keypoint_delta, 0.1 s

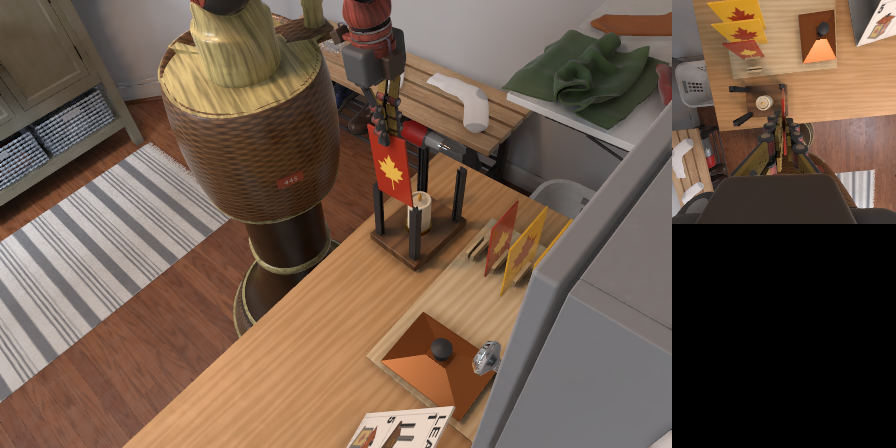R 25 617 688, 9 99 -10, -73 0 -69, 3. Camera 956, -8 78 62, 99 10 0

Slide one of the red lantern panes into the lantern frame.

R499505502496500496503500502
